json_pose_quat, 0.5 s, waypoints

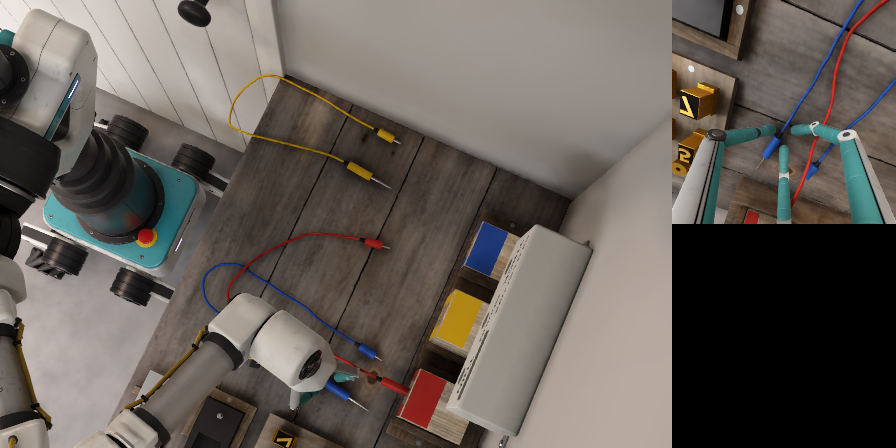R 574 -179 13, 17 -3 -98, 16 99 0, 28, tips 0 -21 199, 17 9 198, -18 11 200. Base. Camera 610 -214 1508, -8 18 -98, 92 40 0
{"arm": {"position": [0.574, -0.179, 0.013], "rotation": [0.088, 0.080, 0.993, -0.006], "gripper": 0.028, "thumb": [0.000, -0.021, 0.199], "index": [0.017, 0.009, 0.198], "middle": [-0.018, 0.011, 0.200]}, "base": [0.000, 0.000, 0.000]}

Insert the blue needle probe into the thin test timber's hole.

{"arm": {"position": [0.574, -0.180, 0.010], "rotation": [0.093, 0.074, 0.993, -0.006], "gripper": 0.016, "thumb": [0.000, -0.014, 0.199], "index": [0.015, 0.009, 0.199], "middle": [-0.010, 0.006, 0.199]}}
